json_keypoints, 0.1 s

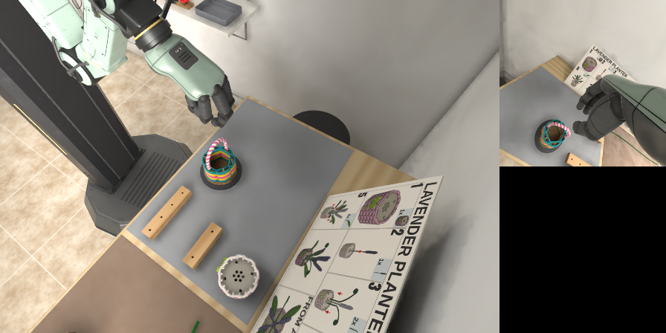R 544 -65 242, 2 -2 -100, 99 -17 2, 26, tips 20 34 148, 30 79 150, 9 79 150, -13 49 80. Camera 791 -397 700, -22 46 -86, 92 40 -2
{"arm": {"points": [542.3, -62.9, 362.1, 521.7, -61.0, 241.7, 567.0, -68.7, 242.6], "thumb": [19.7, 33.6, 148.4], "index": [30.4, 78.6, 149.7], "middle": [8.6, 78.8, 149.8], "ring": [-13.4, 48.6, 79.5]}}

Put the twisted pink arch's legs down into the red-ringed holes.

{"done": true}
